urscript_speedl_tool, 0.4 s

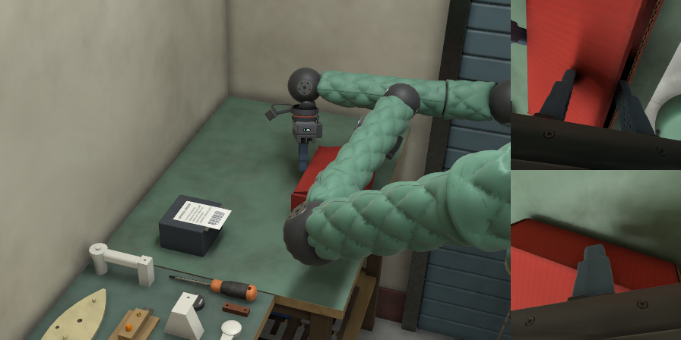R 120 1036 1591, -2 95 -32, -6 32 95, 0. L 252 995 1535, -38 91 14, 86 41 -31, 46. Camera 1902, 0 55 84, 100 0 0

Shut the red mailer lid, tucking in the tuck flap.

speedl(in_tool([-0.001, 0.000, 0.000, 0.00, 0.00, 0.00]), a=5) # right
rq_move(255) # right
speedl(in_tool([0.000, 0.044, 0.032, -0.60, -0.01, 0.00]), a=5) # left
rq_move(141) # left
